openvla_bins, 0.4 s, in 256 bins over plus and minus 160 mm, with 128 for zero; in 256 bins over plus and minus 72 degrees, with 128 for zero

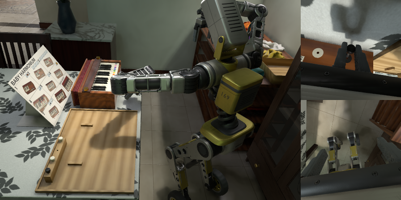R 317 -382 1347, -6 80 60, 84 -29 46, 110. L -139 -23 1317, -62 63 47, 2 61 -80, 17. Base. Camera 824, 6 -80 -60

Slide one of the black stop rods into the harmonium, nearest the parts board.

128 128 128 128 128 128 255 121 128 127 128 128 128 0 128 128 128
